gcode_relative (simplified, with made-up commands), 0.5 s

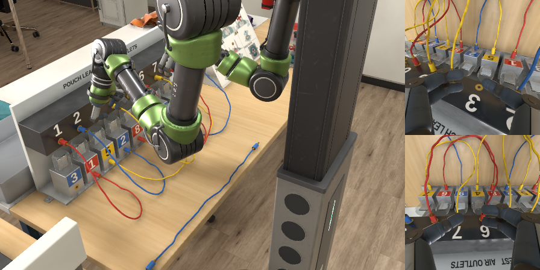R 497 -219 273, 27 6 -96, -11 99 3, 28, tips 0 -23 130, 12 22 131, -12 22 131. L 539 48 242, 24 -38 -90, 6 93 -37, 28, tips 0 23 129, 12 -22 130, -12 -22 130. Base. Camera -337 856 971, 45 -68 -58, -84 -53 -2

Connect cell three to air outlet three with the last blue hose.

T1 G91 G1 X-23.9 Y-7.1 Z-16.2 A0.6 B-0.5 C-10.1 S28.4
T2 G91 G1 X-27.0 Y20.2 Z-8.1 A1.2 B-0.3 C9.1 S28.1
